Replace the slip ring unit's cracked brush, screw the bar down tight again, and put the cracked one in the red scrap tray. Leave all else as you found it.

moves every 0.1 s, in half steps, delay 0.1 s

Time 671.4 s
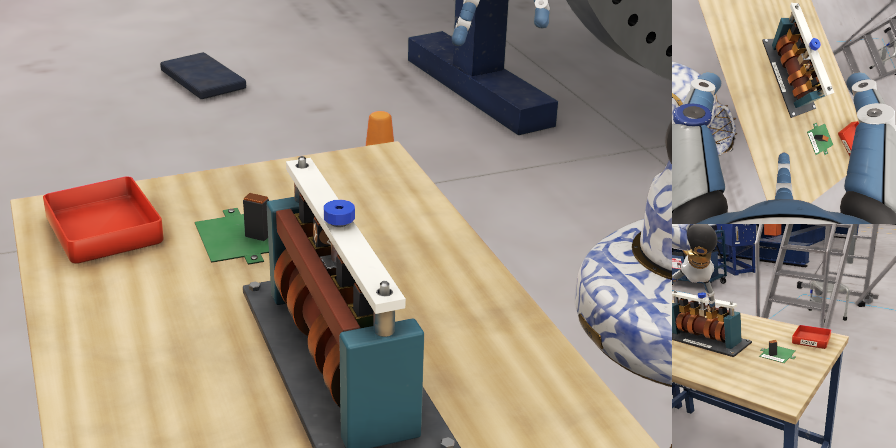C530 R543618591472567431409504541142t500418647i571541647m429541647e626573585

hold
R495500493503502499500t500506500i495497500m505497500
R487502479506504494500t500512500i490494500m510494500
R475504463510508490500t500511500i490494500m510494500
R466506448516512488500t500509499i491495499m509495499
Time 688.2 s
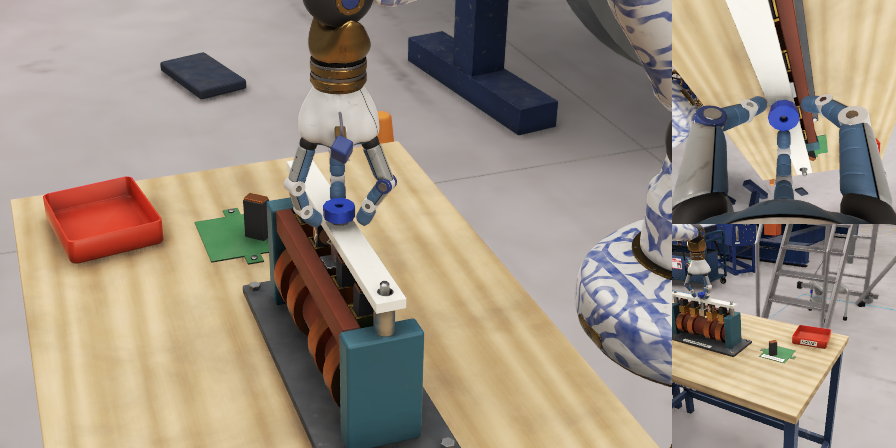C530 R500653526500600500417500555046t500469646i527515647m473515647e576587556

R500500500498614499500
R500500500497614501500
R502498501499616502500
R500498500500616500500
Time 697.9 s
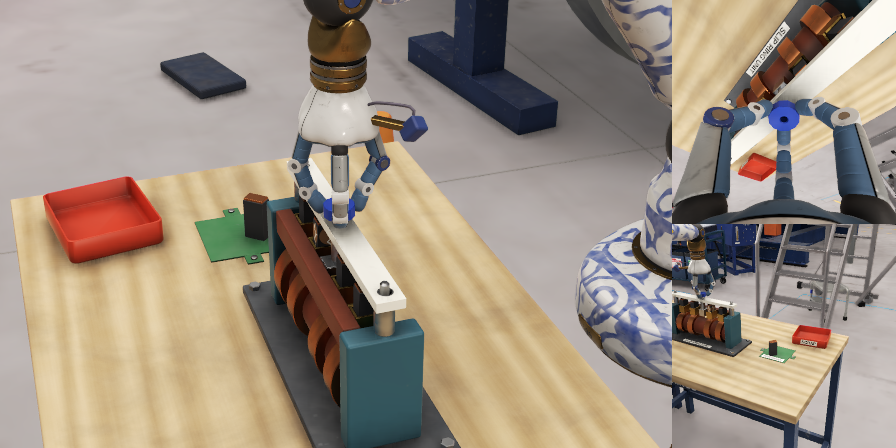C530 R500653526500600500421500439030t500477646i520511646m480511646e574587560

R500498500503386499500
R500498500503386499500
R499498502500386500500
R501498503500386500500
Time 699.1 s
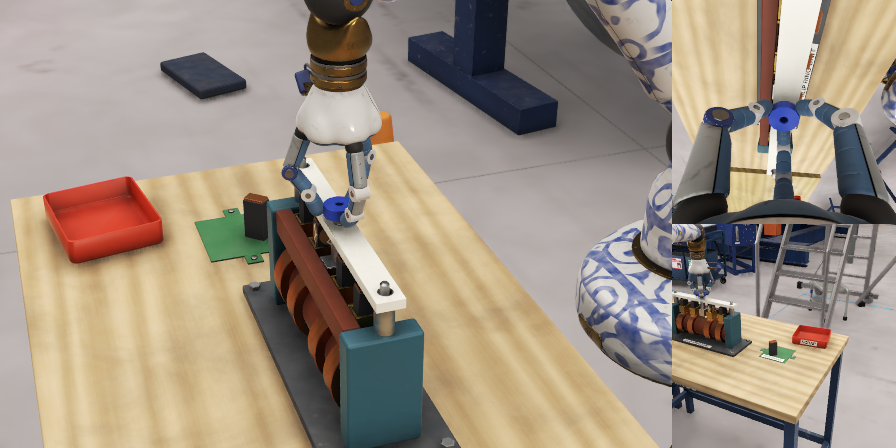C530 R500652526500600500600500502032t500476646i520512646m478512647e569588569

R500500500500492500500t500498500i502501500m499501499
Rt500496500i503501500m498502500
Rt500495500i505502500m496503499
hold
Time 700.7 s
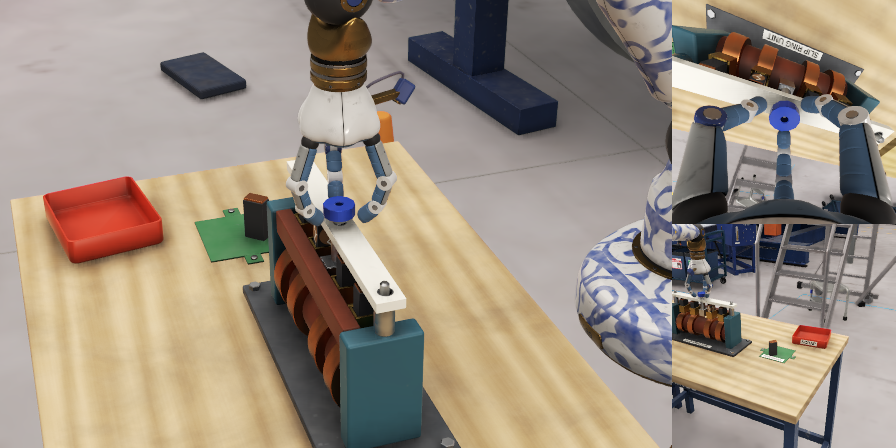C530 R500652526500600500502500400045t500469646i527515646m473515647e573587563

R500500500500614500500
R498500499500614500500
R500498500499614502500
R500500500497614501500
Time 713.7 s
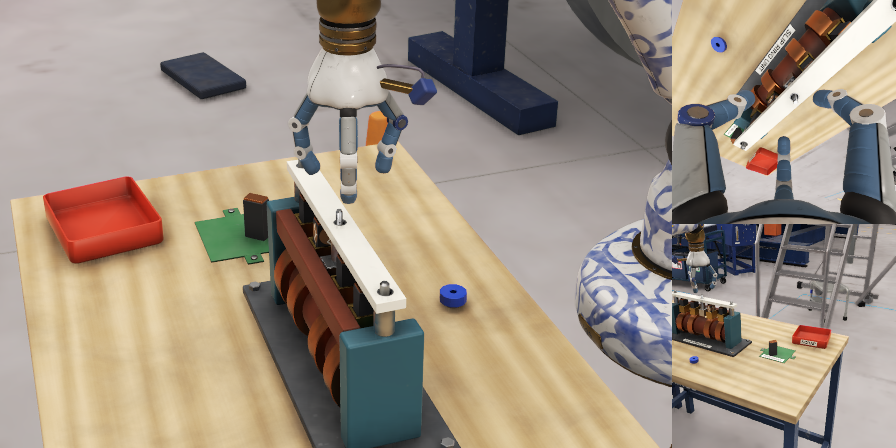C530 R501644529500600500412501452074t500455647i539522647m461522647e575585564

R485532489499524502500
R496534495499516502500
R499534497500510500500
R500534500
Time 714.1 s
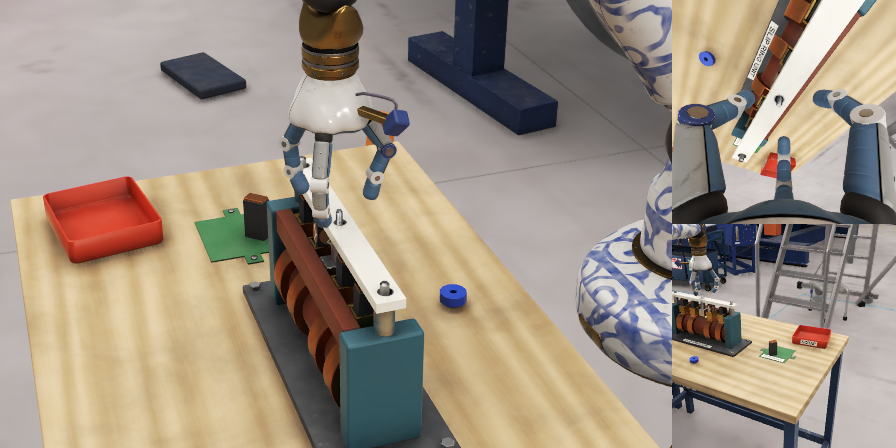C530 R498650526500600500405500468074t500455647i539522647m461522647e571588562

R500534500
R500530500
R500524500
R500514500
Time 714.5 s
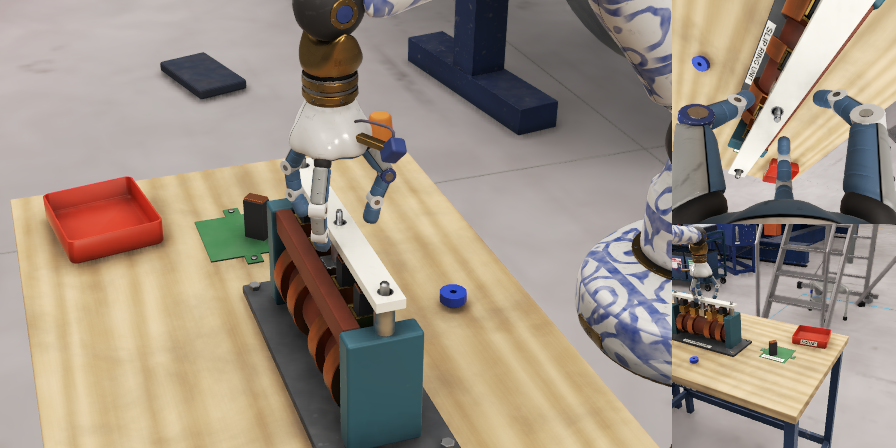C530 R498657526500600500405501470074t500455647i539522647m461522647e571589561

hold
hold
Rt500502500i498499500m502499500
Rt500507500i494497500m506496500
Rt500512500i489494500m510494500
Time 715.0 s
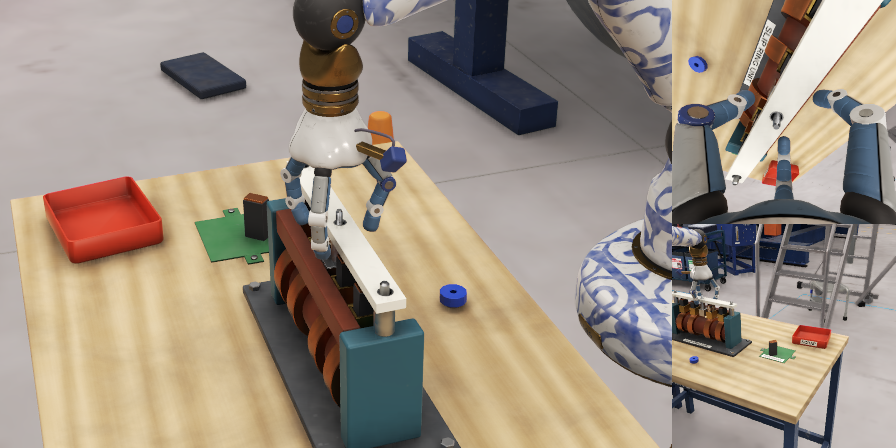C530 R498659526500600500405500470074t500455647i539522647m461522647e570589561

Rt500512500i489494500m511494500
Rt500512500i489494500m511494500
Rt500502499i497498499m503498499
Rt500507498i492496497m508495497
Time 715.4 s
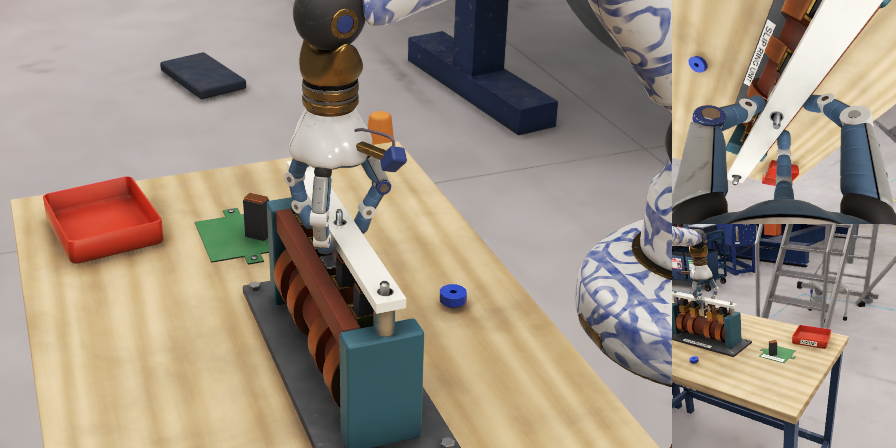C530 R498659526500600500405500470047t500468647i527516647m473516647e570589561

Rt500513495i485491493m516491493
Rt500519492i479487489m522487489
Ri484488491m517488490
Rt500522492i486487493m513487493
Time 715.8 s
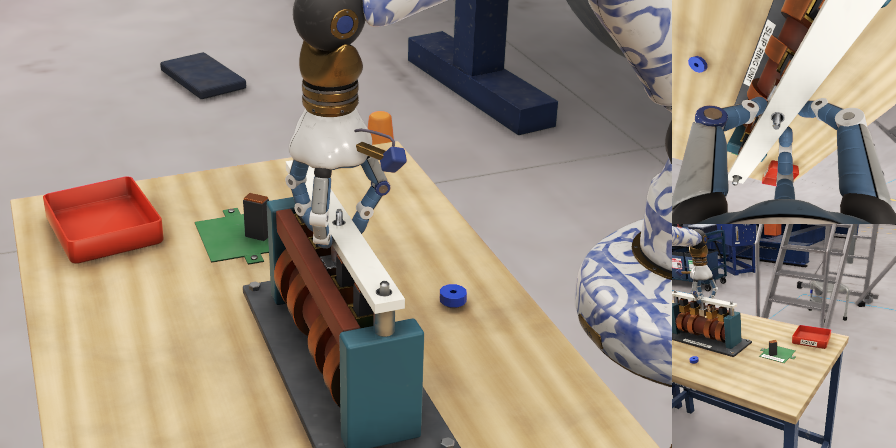C530 R498659526500600500405500470034t500470646i518513643m483514644e570589561

Rt500522491i489487494m510487494
Rm509486494
Rt500521492i489486493m510485493
hold
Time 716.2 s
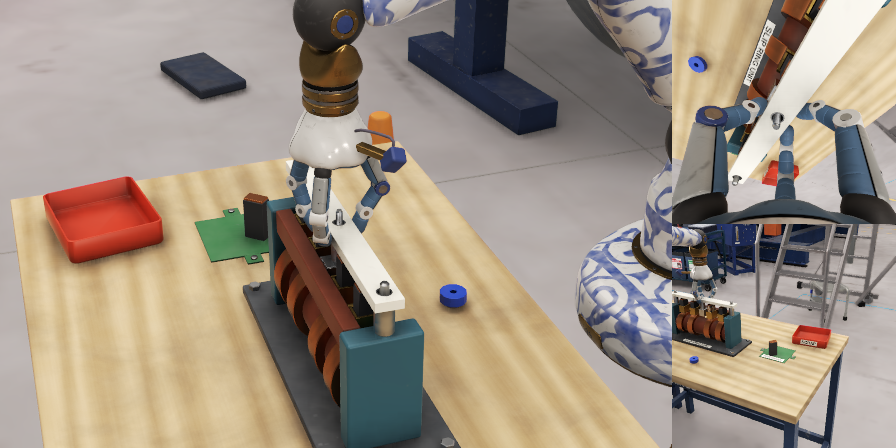C530 R498659526500600500405500470031t500471646i517513643m484513643e570589561

Ri490485493m509484493
R499496502
Ri485489491m514488491
hold
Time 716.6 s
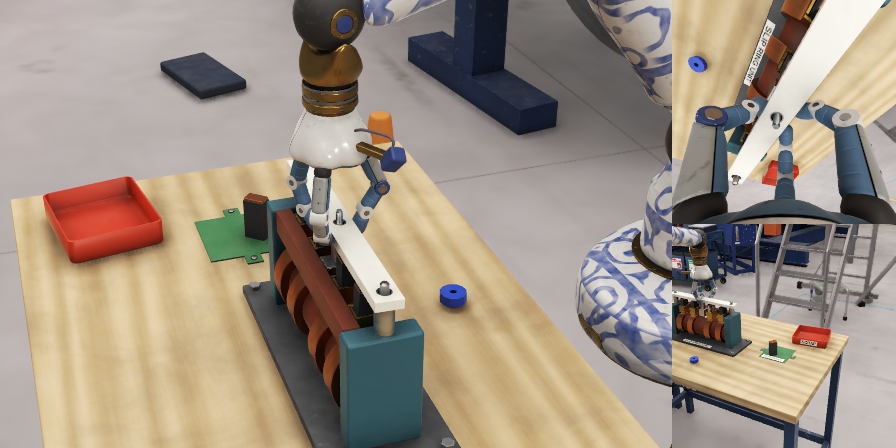C530 R497659526500600500405500470031t500470647i517512643m484512643e570589561

R502498501
Ri490488493
R500492500
R500482500
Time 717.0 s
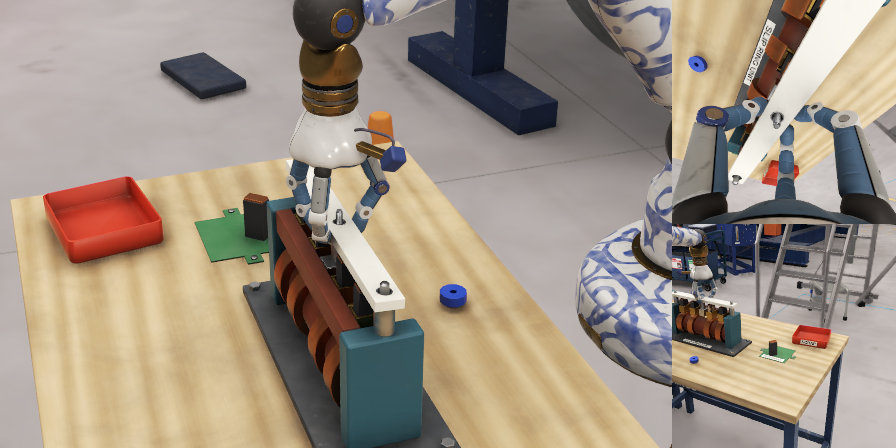C530 R498659526500600500405500470029t500471647i513513642m485513643e570589562

R502472501
R502464501
R502458501i491487493m511486492
R503458499
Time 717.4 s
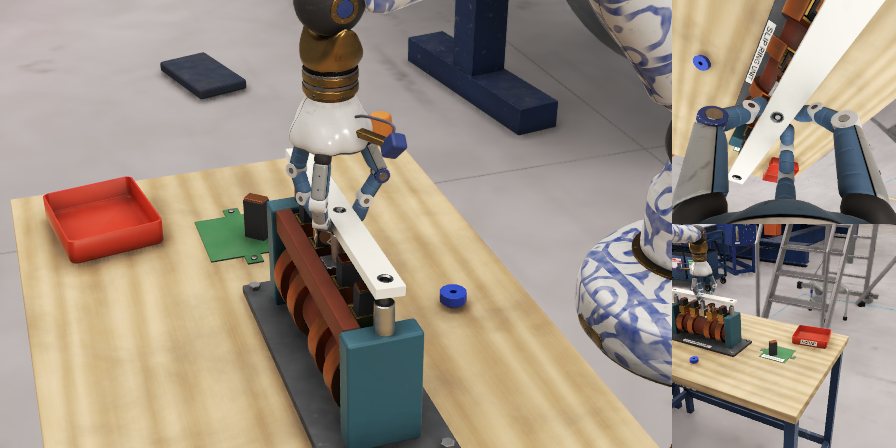C530 R498653526500600500405500470029t500471647i514513642m486513643e571588562

R508462502
R526466508
R547478515
R566498522
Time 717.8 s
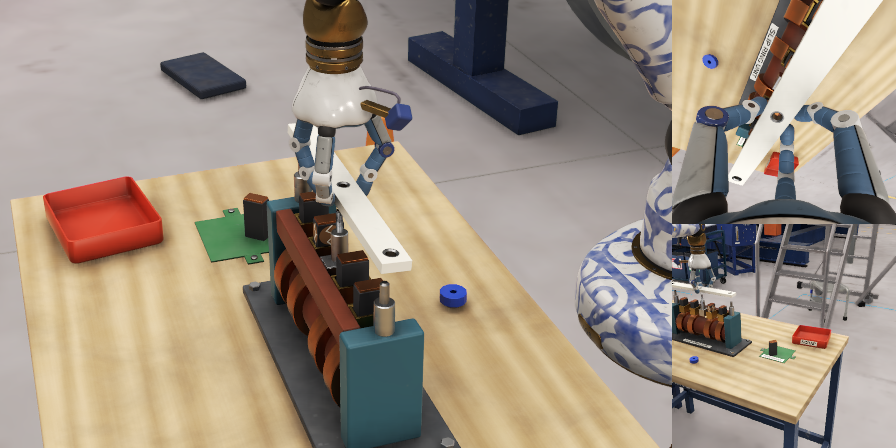C530 R501646527500600500405500470029t500470647i514513642m486513643e576585563

R577524523i491486493m510485492
R578552524
R572572523
R560586521
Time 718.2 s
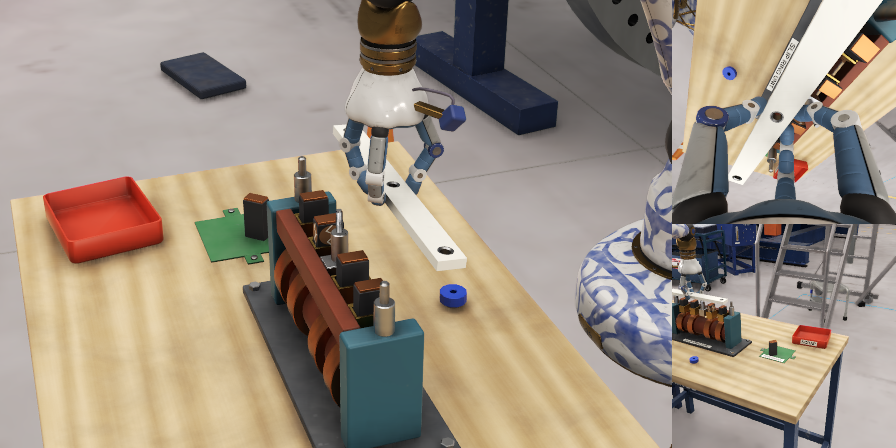C530 R515651531500600500405500470029t500470647i514512642m486512643e588578567

R548594516
R537602512i492486494m509485493
R527602509
R520602505
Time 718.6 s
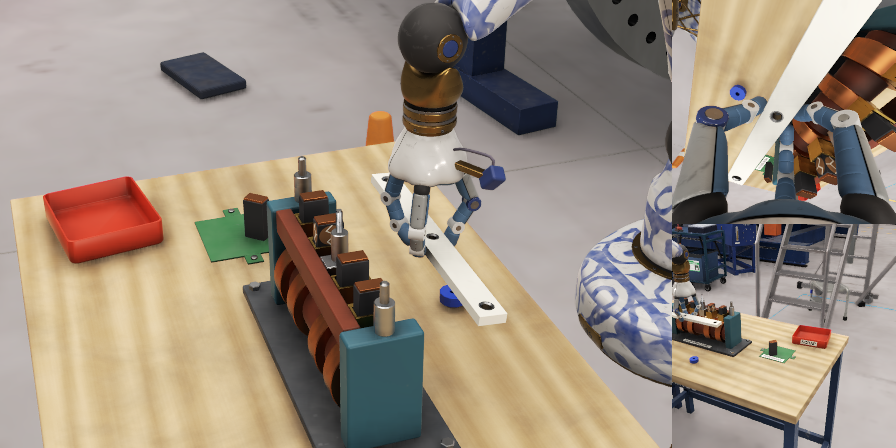C530 R526672535500600500405500470029t500470647i514512643m486512643e593577568

R514596504
R508584502
R503568502
R502550501
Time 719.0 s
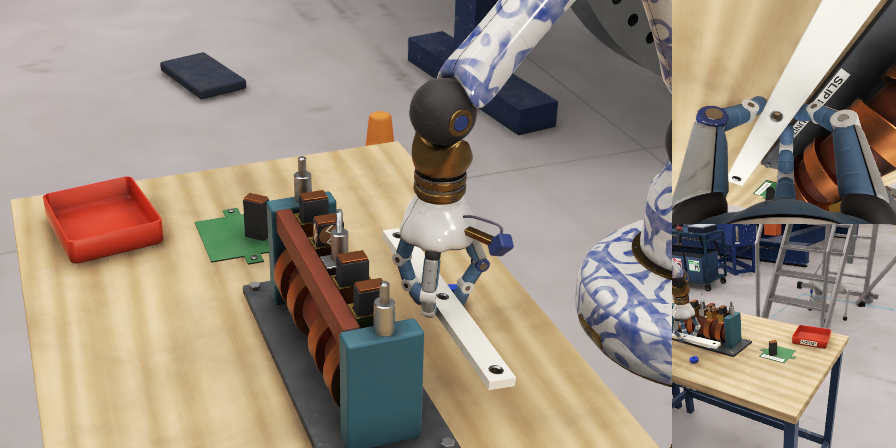C530 R529693536500600501405500470029t500470647i514512643m486512643e585580566

R502536501
R502526501
R500520500
R500516500t500522490i493486494m508485493
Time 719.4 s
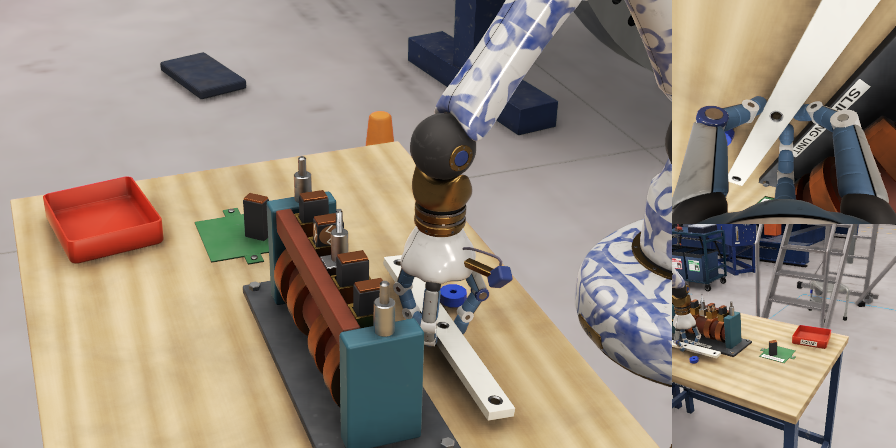C530 R529702536500600501405500470029t500470647i514512643m486512643e580582564

R500510500
R500504500
hold
hold
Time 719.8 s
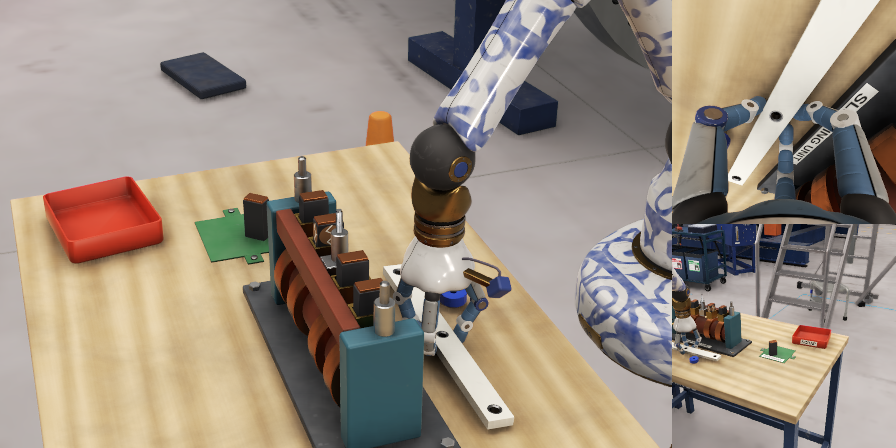C530 R529705536500600500405500470029t500469647i514511643m486512643e578583564

Rt500520492i494489495m507488494
Rt500508497i498495498m503495498
Rt500499500i501500500m499500500
Rt500499500
Rt500499500i502501500m498501500
Rt500499500i502501500m498501500
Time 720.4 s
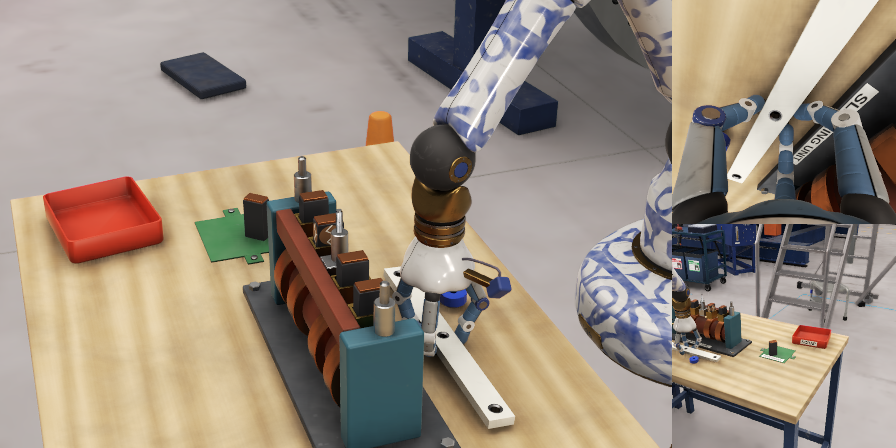C530 R529705536500600500405500470033t500466647i515512643m485513643e578583564

Rt500497499i505502500m495502500
Rt500492499i516507502m484507502
Rt500494500i517507503m483506503
Rt500498500i512505502m488504502
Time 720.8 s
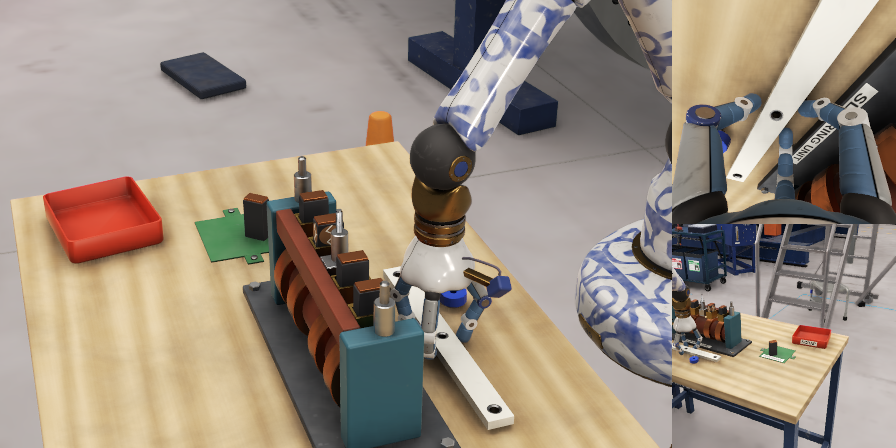C530 R529705536500600500405500470050t500461646i525516644m475517644e579583564

Ri506502501m495502501
R500498500m498501501
Ri501500501
R500496500
R500496500
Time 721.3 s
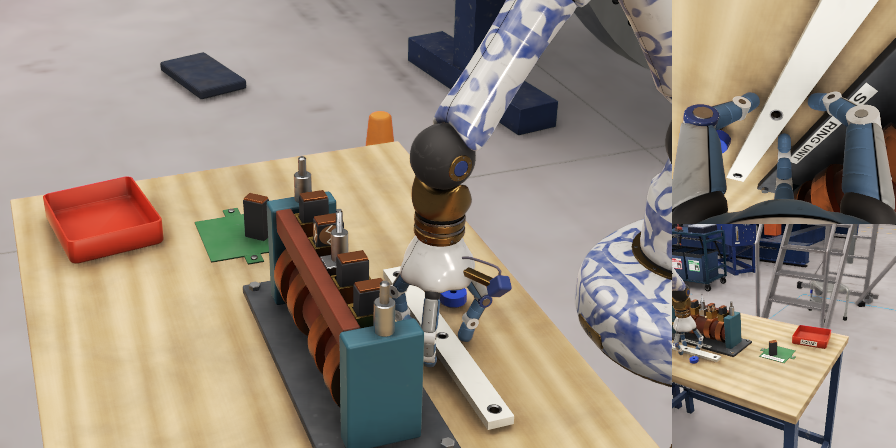C530 R529704536500600500405500470063t500460647i534520646m466520647e579583564

R500486500
R500474500t500501500i498499500m501499500
R502464501496502502500t500507500i494496500m506496500
R501456503494508506500t500508500i494496500m506496500
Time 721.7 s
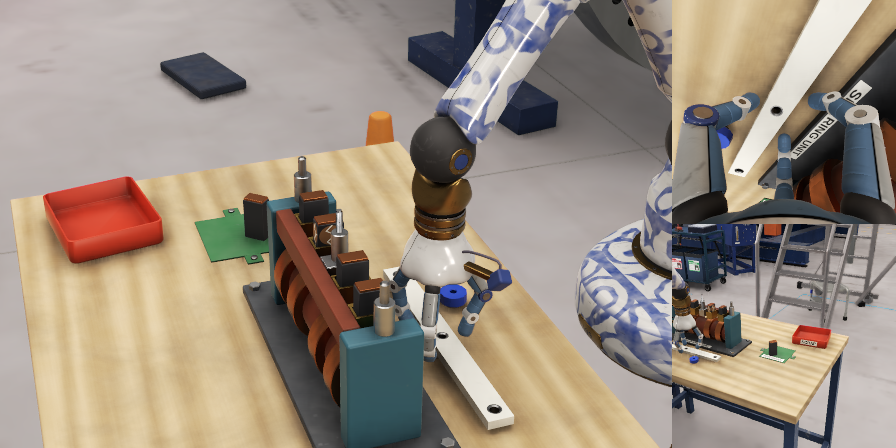C530 R529701536500600500405500470062t500460647i534520647m466520647e581582564

R499452502490516510500t500505499i494496498m507496498
R499448502486522513500t500501500i499499500m501499500
R499446502482526515500t500504500i497498500m503498500
R498444503481530517500t500507499i492496498m508495498
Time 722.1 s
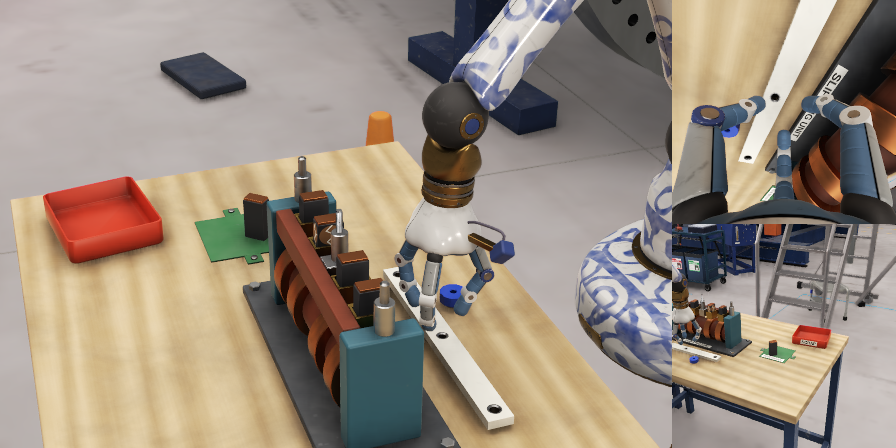C530 R529692536493600494402492480048t500467646i527515646m473516646e590578568

R495444504481530517500t500500501i499500500m500500501
R494444503481528517500t500501500i498499500m501499500
R492446502481528517500t500508498i491495497m509495497
R487446502481530517500t500502499i499500500m502499499
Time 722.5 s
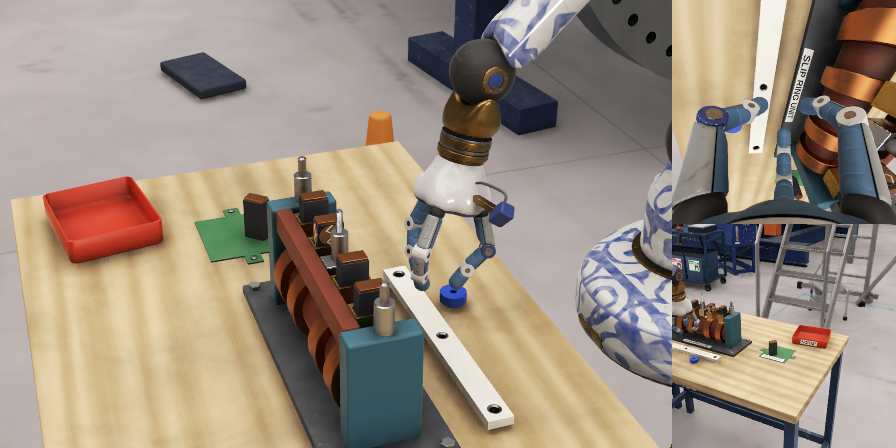C530 R527680536478596483402479503041t500471647i524514646m475514646e604574572

R484448504481530517500t500498501i503502501m498502501
R481448505481528517500
R476450505481528517500
R471454506481528517500
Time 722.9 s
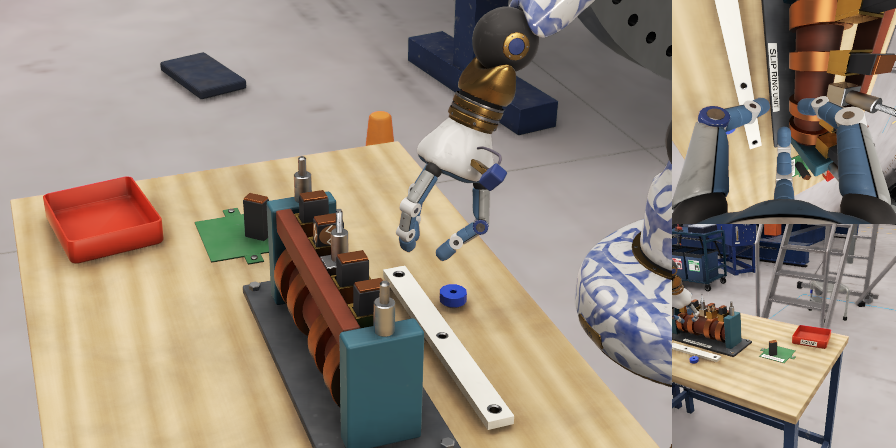C530 R523667537461589476410468530039t500472647i524514646m476514646e616572575

R466458506481530517500
R464462507481530517500m499500500
R459468507483528518500
R457474507483526518500
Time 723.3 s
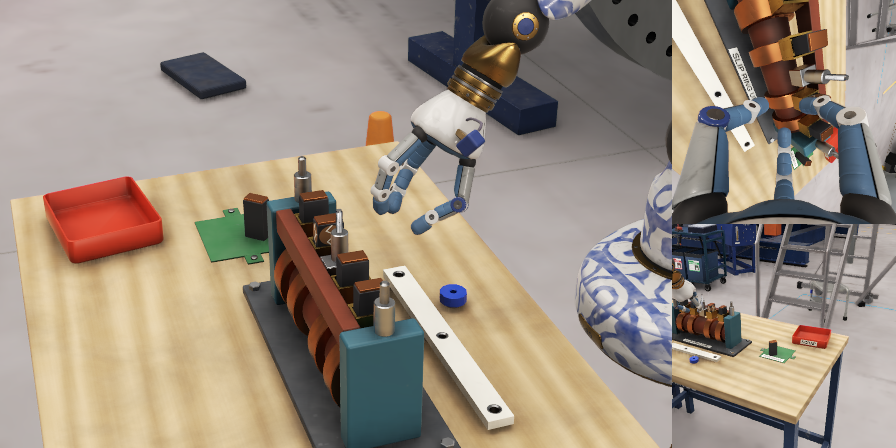C530 R516659538447581475421464551041t500472647i524514646m476514646e620572575

R459482507484524516500
R464490507486520513500
R472494505490516510500
R480498502493512508500
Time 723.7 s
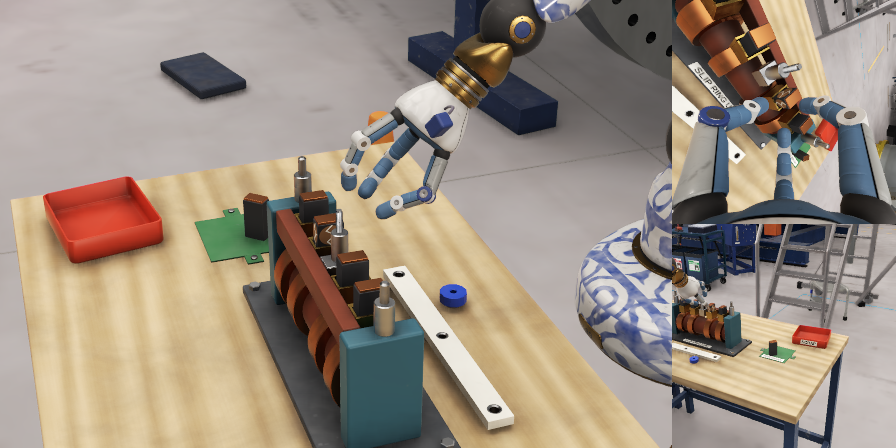C530 R507655539435572476436464567041t500471647i524514646m475514646e618572575

R490498501497506505500
hold
R499500502
hold
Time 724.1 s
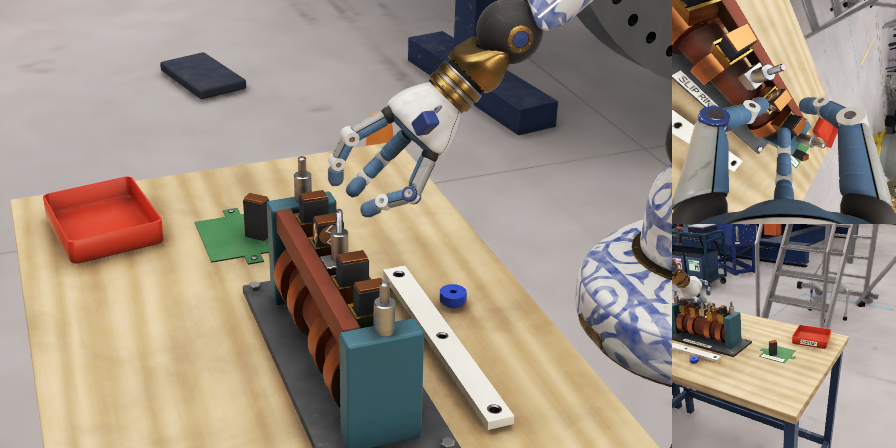C530 R505654540431569478441464572041t500471647i524514646m475514646e617572574

hold
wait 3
R500502500
hold
hold
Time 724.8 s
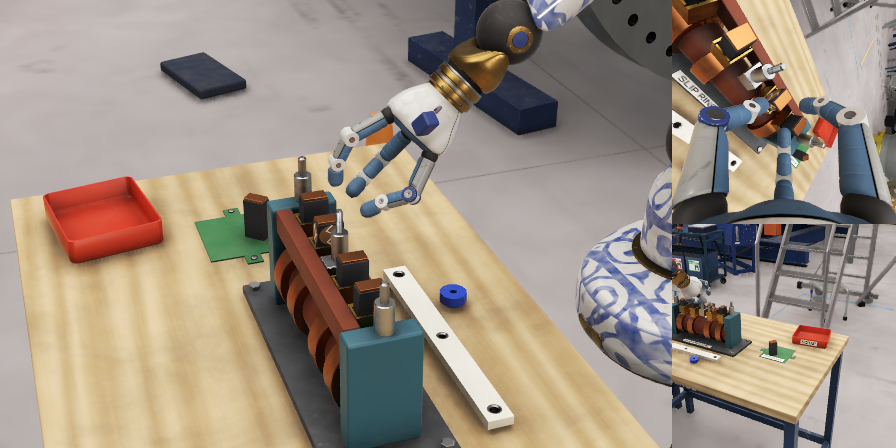C530 R504655540431569478441464572041t500471647i524514646m475514646e616572574

hold
R492508498
R484518495
R478524494
R478524494500502500500
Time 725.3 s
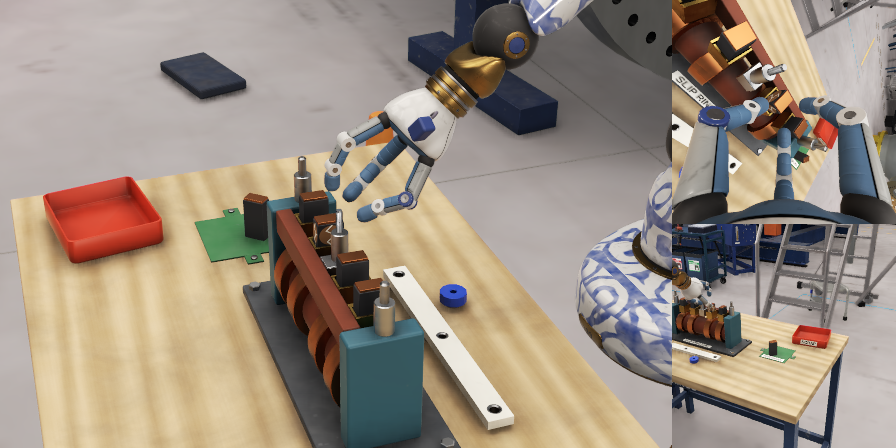C530 R503657539431569478441464572041t500471647i524514646m475514646e614572574

R478522494
R481520493
R483518493
R487516495
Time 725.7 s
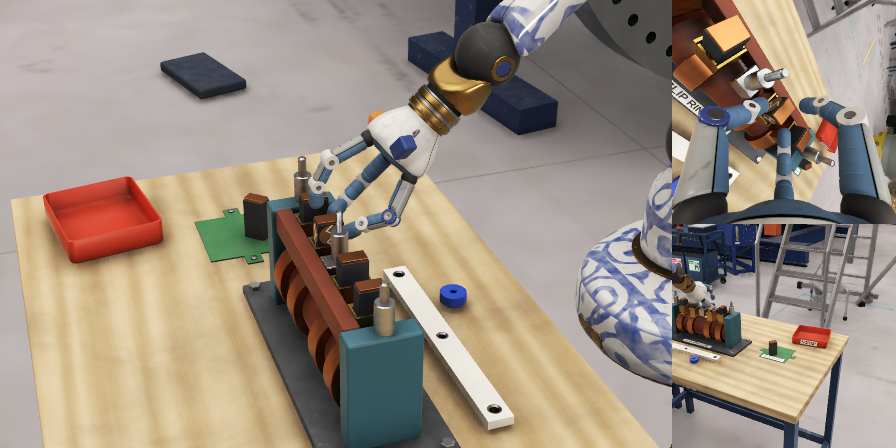C530 R498662538431569478441464572041t500471647i524514646m475514646e605573573

R492510498
hold
hold
Rt500503500i499499500m502499500
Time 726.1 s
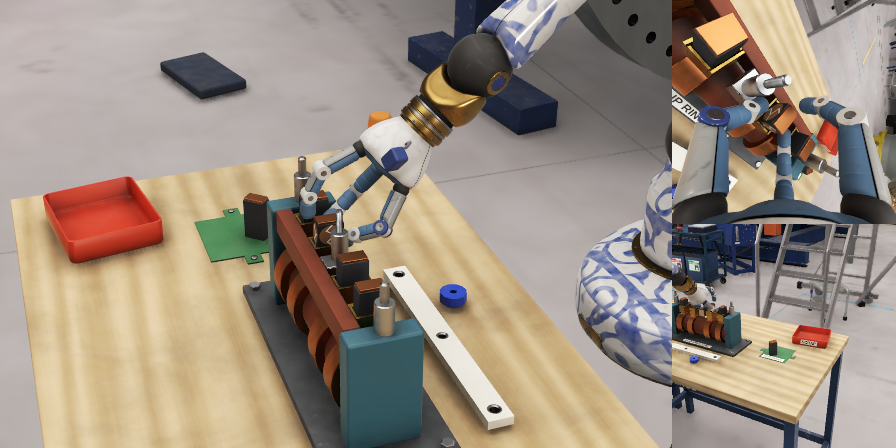C530 R497664537431569478441464572041t500471647i524514646m475514646e603574572

Rt500509500i494496500m507496500
Rt500511500i491494500m510494500
Rt500503499i497498499m503498499
Rt500506497i492495497m508495497
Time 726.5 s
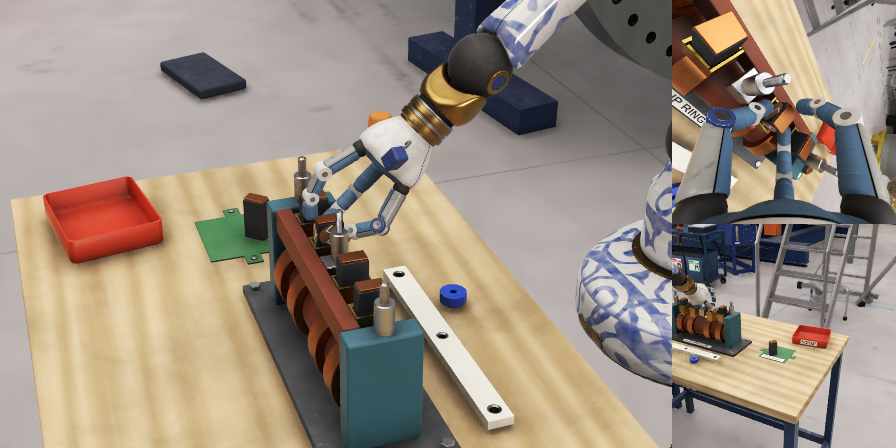C530 R497664537431569478441464572028t500479647i520511646m481511647e603574572

Rt500509496i489494495m510494495
Rt500505498i494497498m505497498
Rt500506498i494497498m506497497
Rt500507497i493496497m507495496
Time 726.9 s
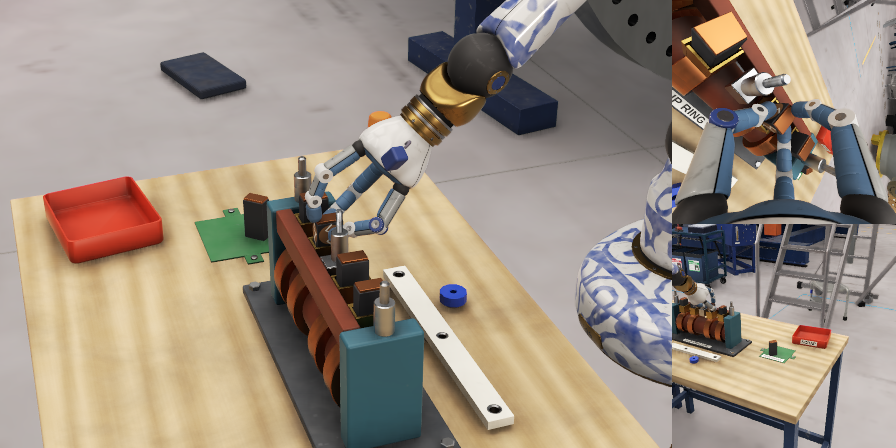C530 R496664537431569478441464572021t500481646i516509645m484509645e603574572

Ri492495496m508494496
Rt500508497
R500498500i492495496m509494496
R500490500m509494495
R500478500
R502466501
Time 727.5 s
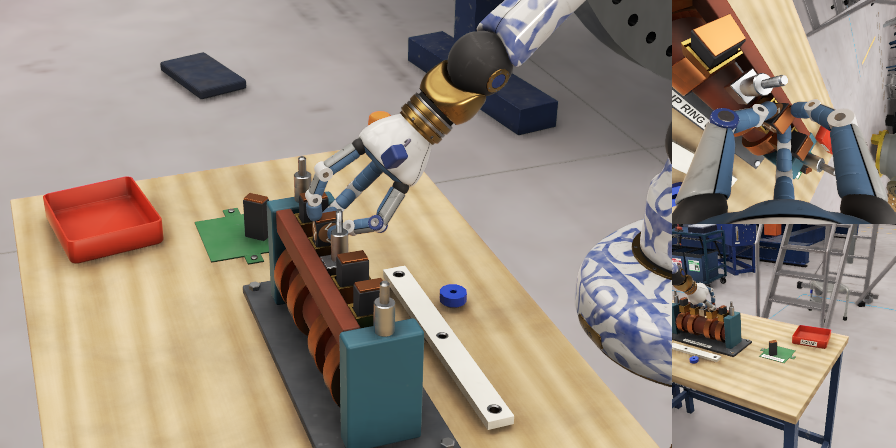C530 R496663537431569479441463572020t500482646i515509645m484509645e604574572

R502458501i494496497m508494496
R502456501
R500456500t500509496i492496496m509493495
R492454507500502500500t500510495i491495495m511492493
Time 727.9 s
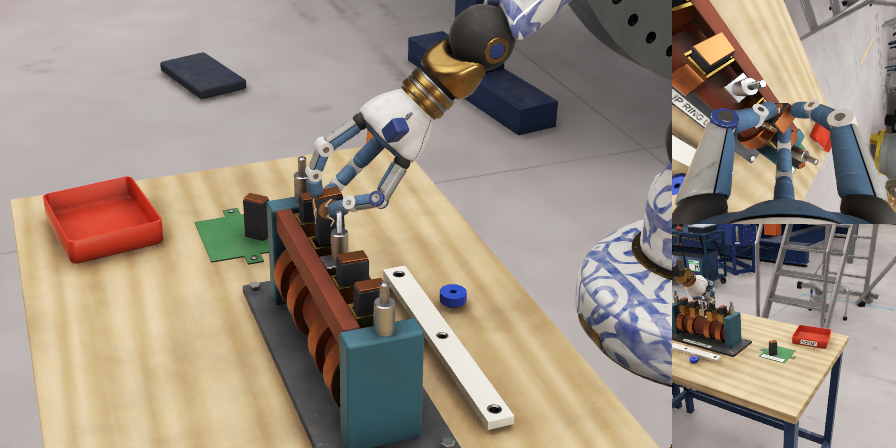C530 R497654538431569479442464572019t500482646i514508644m485510645e608573574

R481452517500506500500t500511494i491495495m512491492
R461460535500508500500i491495496
R444472553500510500500m512490493
R427490566500510500500m511490493
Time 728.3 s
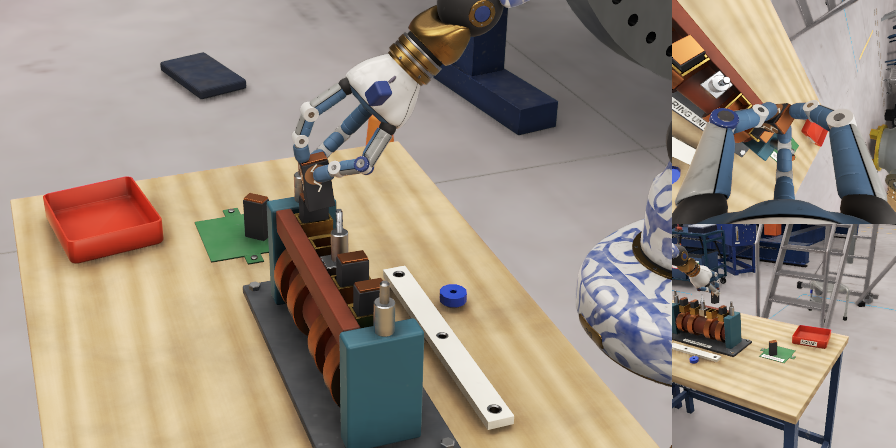C530 R491645543430569481444464575018t500482645i514508644m485509645e609573574

R421502572499512502500e439510513
R418512578501514503500
R420518579501514503500
R420524574502512501500
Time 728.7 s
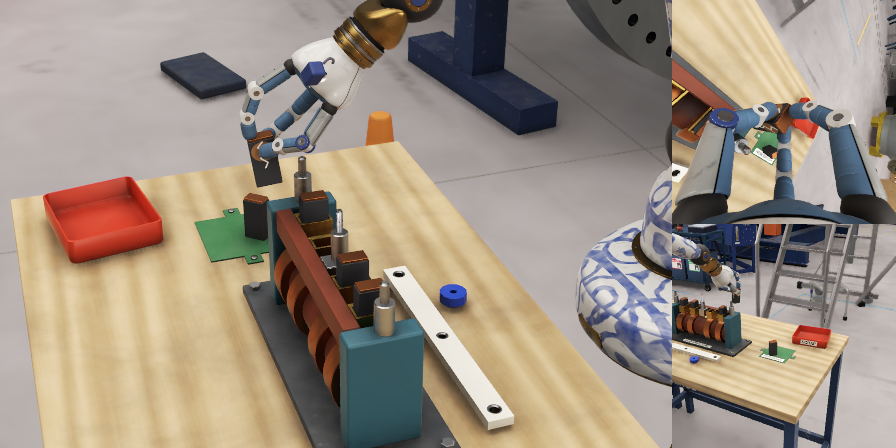C530 R474646558428569488451464580018t500482645i513508644m485509645e597575576

R419526573500512500500
R420530574500512500500
R421534572501512503500
R422538571501512503500i492496496m511489493
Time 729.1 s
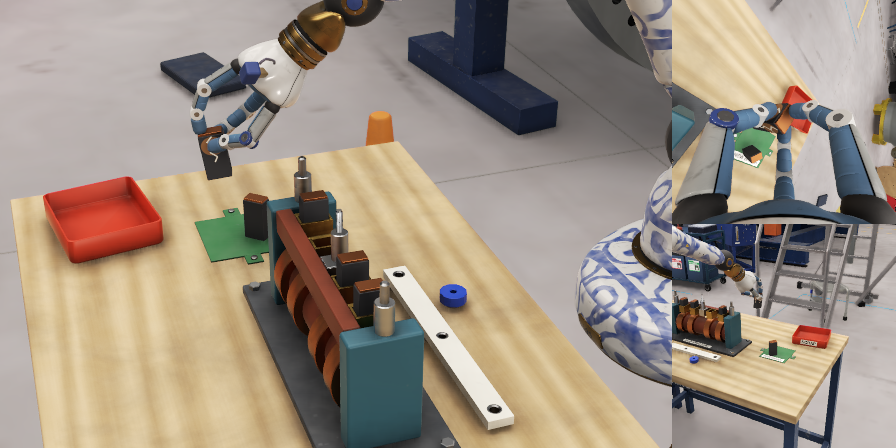C530 R457652574428569494458464583018t500482645i513508644m485509645e581581580

R422540571501514503500
R422542571502514501500
R424544567502512501500
R425548565501512503500
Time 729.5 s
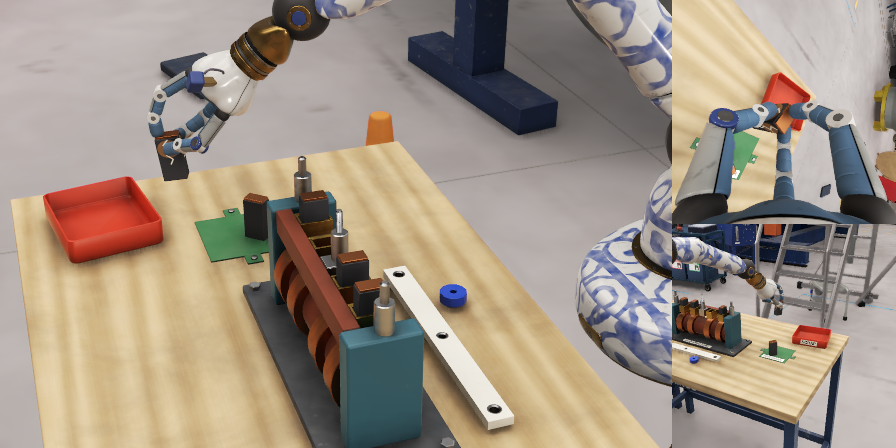C530 R440661589428569501466464587018t500482645i513508644m485509645e565591584

R427550566501514503500
R429554563501512503500
R431558559502512501500
R440560551502512501500
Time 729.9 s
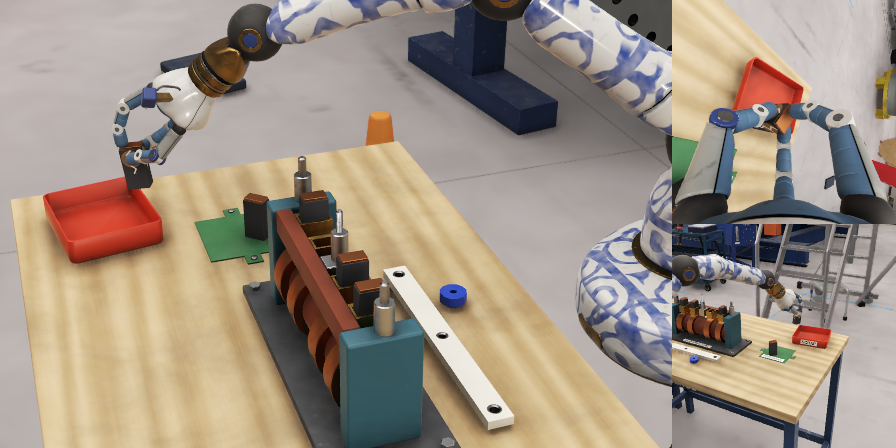C530 R424674605428569508475464590018t500482645i513508644m484509645e547612589

R453560537501510503500
R469556521501506503500
R483550509501504503500t499512495i493496497m511488493
R493540500
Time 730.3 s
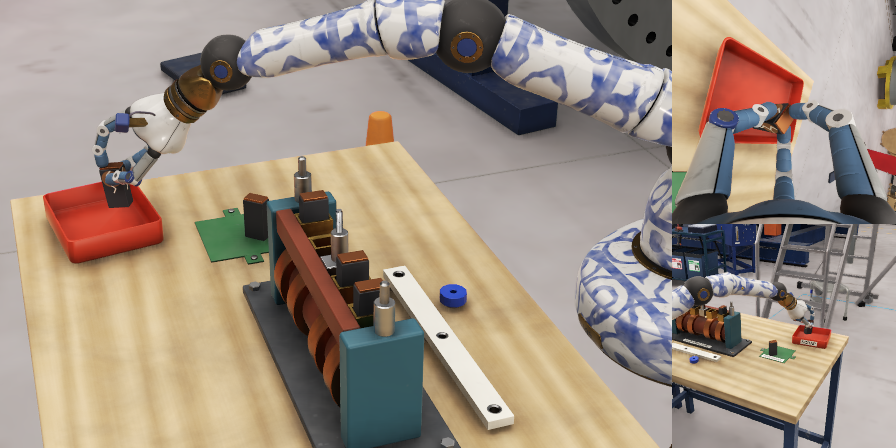C530 R417685611428569512480464591018t500482645i513508644m484509645e541625590

R498528499
R501516498
hold
Rt499512494i495496497m512488492
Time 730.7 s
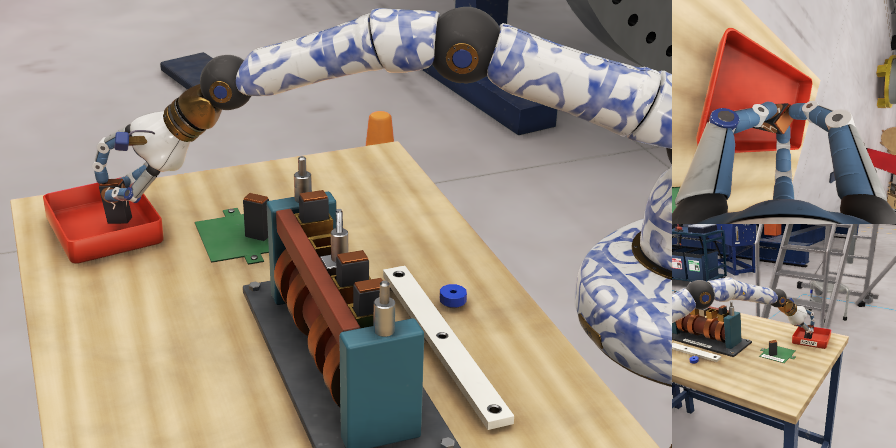C530 R416690611428568512481463591018t500482646i513508644m484508645e540628590

hold
R500500500502500501500
R500500500507500511500
R500502500512500523500
R502504501510500519500
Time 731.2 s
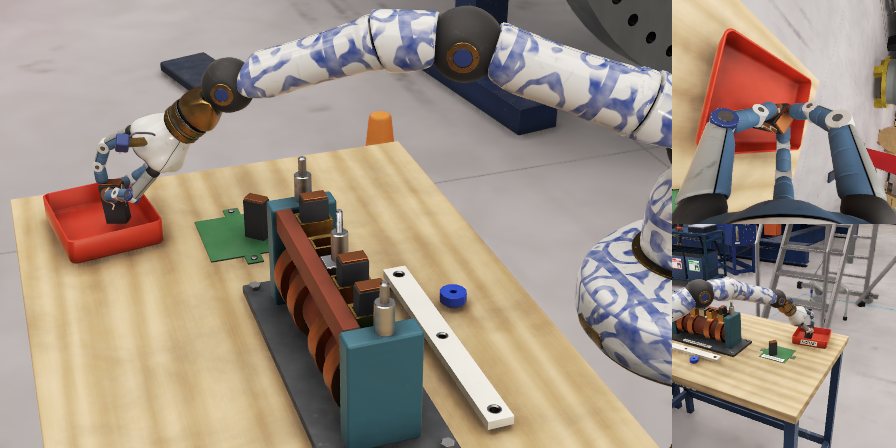C530 R416690611426566514482461590018t500482646i513508644m484508645e540627589

R500508500
R500510500
R500512500
R502512501t499513494i496496498m513488492
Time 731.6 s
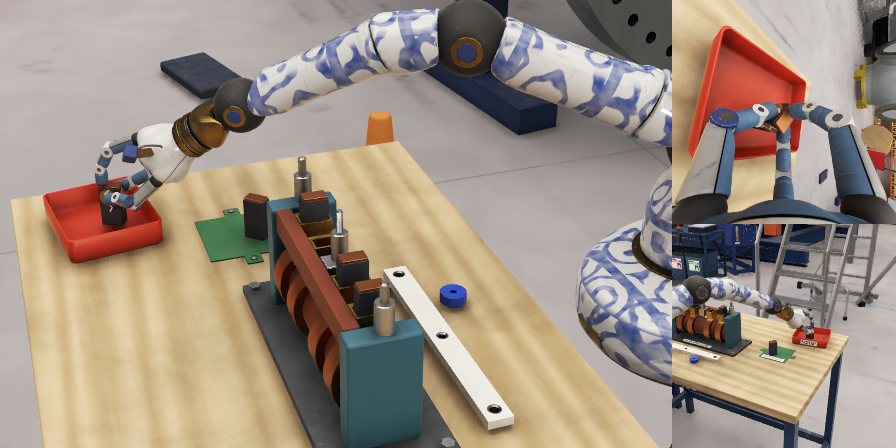C530 R416692611421558516485456588018t500482646i513508644m484508645e541625587

R500512500
R500510500
R500510500t499512494
R500498500
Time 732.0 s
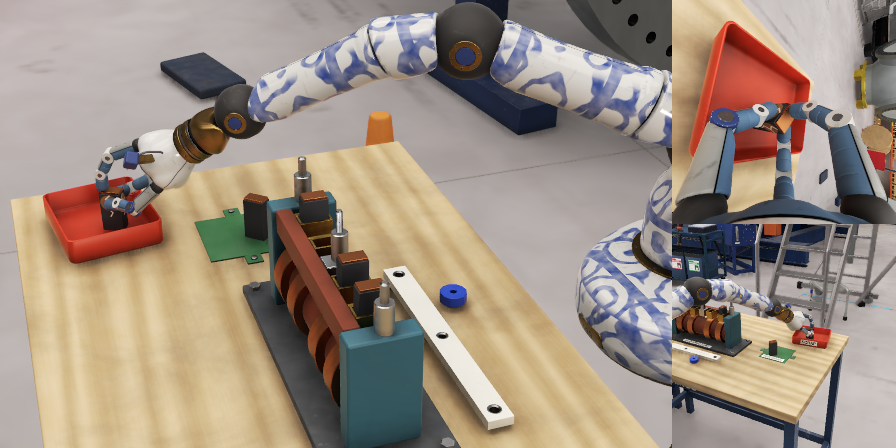C530 R416694611420558516486455588018t500482646i514508645m485509645e540626587

Rt499511495m511487492
Rt499512494i496496497m512487491
hold
hold
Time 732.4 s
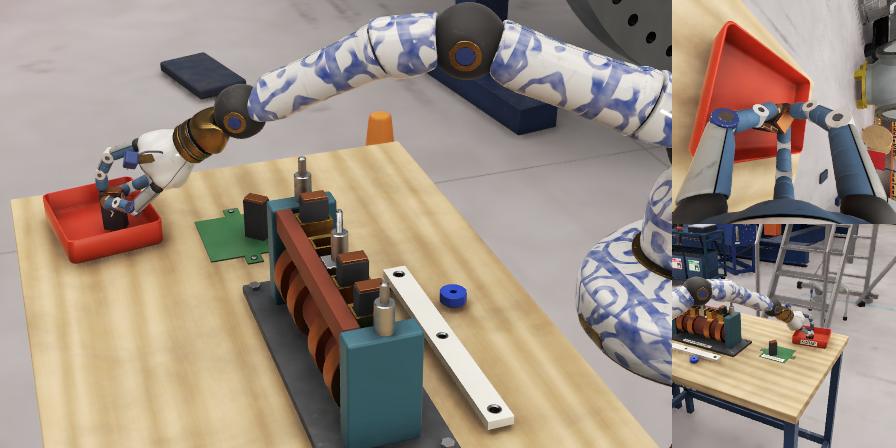C530 R416693611421559516485456588018t500482646i514508645m484509645e540626587

Rt499511494i496497498
Rt499506497i498498499m506493496
Rt500501500i499500500m500500501
Rt500499500i501501500m499501500
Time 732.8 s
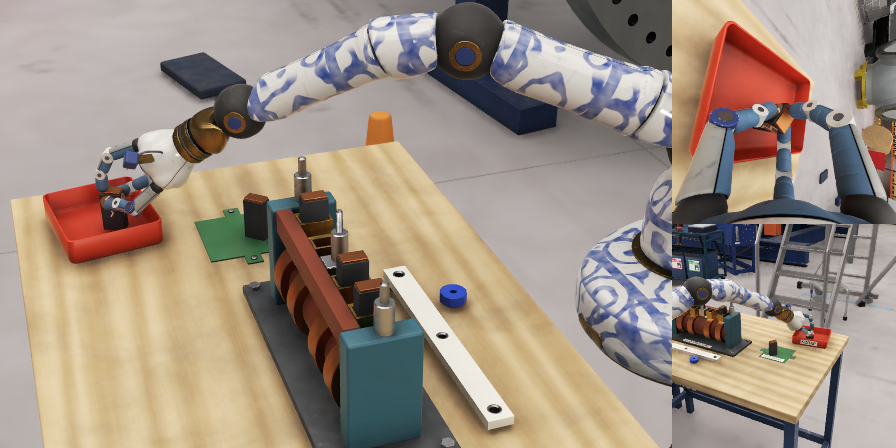C530 R416693611421559516485456588019t500481646i514507644m484509645e540626587

Rt500499500i502501500m499501500
Rt500498500i502501500m498500499
Rt500498499i503501500m498501499
Rt500493500i507504501m493503500
